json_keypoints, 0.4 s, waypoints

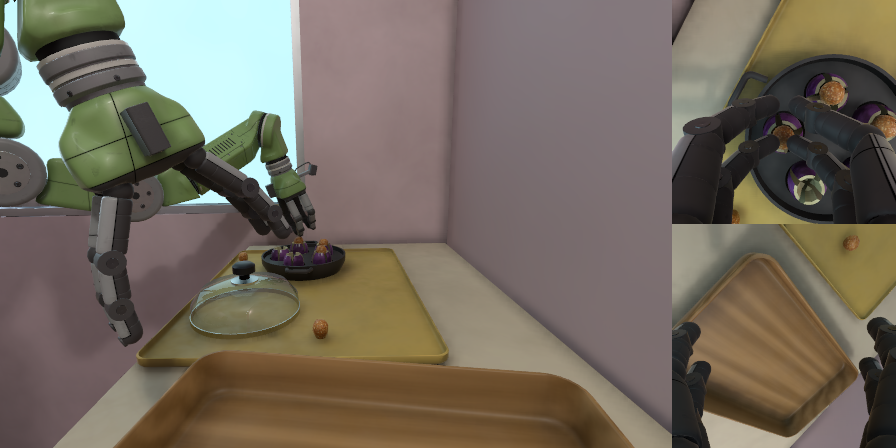R 425 -123 177, 35 13 -93, 80 47 37, 126, tips 18 -74 147, 18 74 147, -18 74 147, -18 -74 147. L 580 430 92, 34 9 -94, 27 -96 0, 6, tips 18 11 146, 18 -12 147, -18 -11 147, -18 11 147. Base. Camera 476 -438 272, 21 96 -20, 98 -21 -2
{"right": {"points": [383.2, -138.3, 288.0, 366.9, -157.6, 149.8, 483.7, -88.2, 203.5], "thumb": [18.4, -73.8, 146.7], "index": [18.4, 73.7, 146.7], "middle": [-18.4, 73.7, 146.7], "ring": [-18.4, -73.6, 146.7]}, "left": {"points": [538.6, 418.7, 204.6, 583.0, 417.4, 92.3, 576.0, 442.6, 92.3], "thumb": [18.4, 10.7, 146.5], "index": [18.4, -11.5, 146.8], "middle": [-18.4, -10.9, 147.1], "ring": [-18.4, 10.6, 147.1]}, "base": [0.0, 0.0, 0.000]}

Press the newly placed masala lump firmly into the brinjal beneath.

{"right": {"points": [383.2, -138.5, 288.0, 366.9, -157.6, 149.8, 483.6, -88.3, 203.6]}, "left": {"points": [538.5, 419.4, 201.6, 582.0, 421.0, 89.4, 576.7, 440.3, 89.4], "thumb": [18.4, 4.7, 145.5], "index": [18.4, -3.8, 144.8], "middle": [-18.4, -1.8, 145.2], "ring": [-18.4, 1.4, 145.2]}}
